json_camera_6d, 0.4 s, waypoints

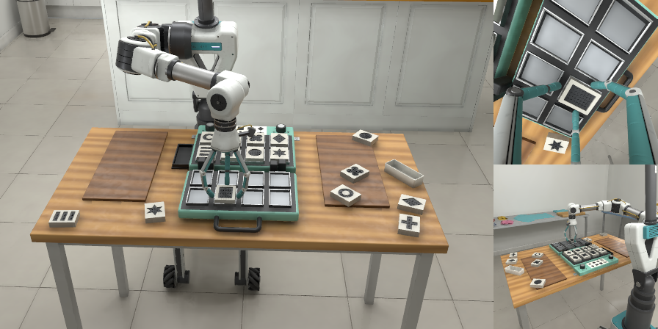R -60 74 1600, -1 86 51, -4 51 -86, 71, tips 0 -41 199, 37 21 199, -37 21 199. Base. Camera 976, 0 -85 -53
{"arm": {"position": [-0.060, 0.074, 1.600], "rotation": [0.999, 0.029, -0.031, -0.041, 0.513, -0.858], "gripper": 0.071, "thumb": [0.000, -0.041, 0.199], "index": [0.037, 0.021, 0.199], "middle": [-0.037, 0.021, 0.199]}, "base": [0.000, 0.000, 0.000]}

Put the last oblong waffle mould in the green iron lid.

{"arm": {"position": [-0.060, 0.062, 1.591], "rotation": [0.999, 0.026, -0.032, -0.041, 0.516, -0.856], "gripper": 0.063, "thumb": [0.000, -0.038, 0.199], "index": [0.034, 0.019, 0.199], "middle": [-0.034, 0.019, 0.199]}, "base": [0.000, 0.000, 0.000]}
